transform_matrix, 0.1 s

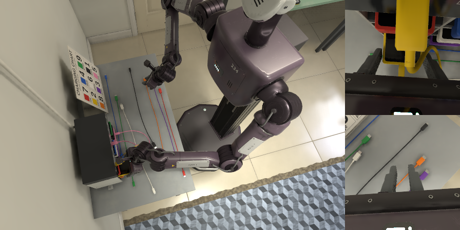R 346 -297 120, 34 -48 -81, -82 -57 0, 21. L 624 60 83, 45 -7 -89, -24 -97 -4, 77. Base. Camera 566 312 1255, -21 -30 -93, -88 48 4
right matrix: 0.464 -0.819 0.337 0.346 -0.663 -0.573 -0.481 -0.297 0.587 0.000 -0.809 0.120; gripper: 0.021
left matrix: 0.862 -0.238 0.448 0.624 -0.232 -0.970 -0.069 0.060 0.451 -0.044 -0.891 0.083; gripper: 0.077
base: 0.000 0.000 0.000

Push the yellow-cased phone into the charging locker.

right matrix: 0.464 -0.819 0.337 0.346 -0.663 -0.574 -0.481 -0.296 0.587 0.000 -0.810 0.120
left matrix: 0.866 -0.236 0.440 0.624 -0.230 -0.971 -0.067 0.060 0.443 -0.043 -0.895 0.083; gripper: 0.082
